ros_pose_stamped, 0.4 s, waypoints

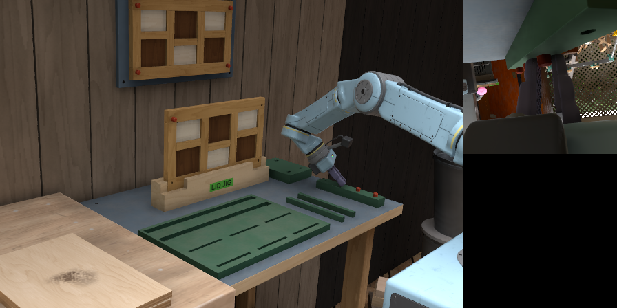R 601 -281 23, -60 -35 -72, 50 -86 0, 11. Base. Camera -202 987 511, 67 -68 -28, -70 -71 5
pose: {position: {x: 0.6010, y: -0.2805, z: 0.0232}, orientation: {x: 0.894, y: 0.242, z: -0.363, w: 0.098}}
gripper: {position: 0.0107}
base: {forward: 0.0000, left: 0.0000, turn_left: 0.000}

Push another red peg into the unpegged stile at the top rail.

pose: {position: {x: 0.6081, y: -0.2748, z: 0.0732}, orientation: {x: 0.910, y: 0.234, z: -0.329, w: 0.094}}
gripper: {position: 0.0000}
base: {forward: 0.0000, left: -0.0001, turn_left: 0.000}
